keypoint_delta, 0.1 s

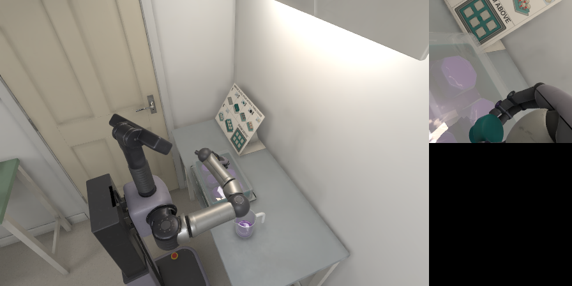R 6 983 854, 0 100 0, 83 -1 56, 29, tips 12 16 105, 20 57 106, 6 57 105, -9 36 47. Base. Camera 1099, -2 68 73, 100 3 0

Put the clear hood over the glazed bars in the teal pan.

R500499500496499498504499503t500498500i500502500m500502500r500500500 B500500500
